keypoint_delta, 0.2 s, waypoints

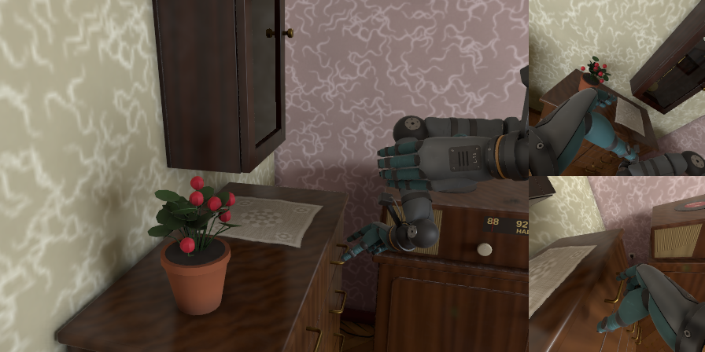R 203 546 1041, -75 62 23, 30 0 95, 63, tips 19 -8 124, 19 96 127, 6 44 74, -10 40 66, -22 39 59. L 246 213 725, -8 32 94, 100 -3 10, 96, tips 15 12 123, 21 -106 124, 4 -106 125, -13 -107 122, -28 -104 102. Camera 649, -1 32 95, 100 2 0

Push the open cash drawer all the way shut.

R514494496499500493503500506t496496499i497509497m500500499r500500500l500501499 L501500500499500500499500500
